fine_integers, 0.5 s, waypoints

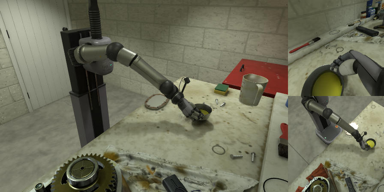R 769 -62 60, 67 53 -51, 54 -83 -15, 0, tips 13 36 104, 17 46 105, 4 44 104, -10 41 102. Camera 957 -776 526, -51 72 -47, 81 58 0
76893,-6226,5951,-23523,-5912,-12557,0,1316,3640,10383,1691,4571,10519,446,4449,10446,-1042,4052,10227

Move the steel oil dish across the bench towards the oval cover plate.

67613,591,5915,-21265,-9457,-11003,0,1743,6744,8428,1582,2651,9509,431,3613,10023,-942,3560,9982
